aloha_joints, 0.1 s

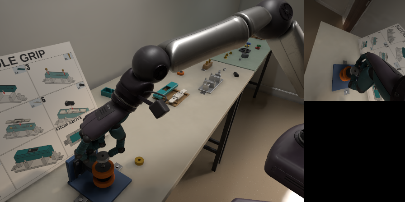R joints -35 47 48 69 -37 41 7, 347 597 888, 0 0 -100, 26 97 0, 14, tips 17 27 106, 17 67 108, 6 45 63, -10 43 56, -22 42 51. Torso joints 515. Base. Camera 20 760 1263, 63 -58 -52, -64 -76 7
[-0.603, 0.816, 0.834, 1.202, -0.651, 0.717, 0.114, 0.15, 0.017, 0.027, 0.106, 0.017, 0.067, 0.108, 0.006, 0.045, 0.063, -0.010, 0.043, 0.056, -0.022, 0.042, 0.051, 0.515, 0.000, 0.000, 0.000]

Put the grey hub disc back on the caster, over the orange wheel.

[-0.602, 0.816, 0.833, 1.206, -0.652, 0.712, 0.116, 0.00, 0.017, 0.032, 0.104, 0.018, 0.060, 0.105, 0.006, 0.045, 0.063, -0.011, 0.042, 0.056, -0.022, 0.042, 0.051, 0.515, 0.000, 0.000, 0.000]
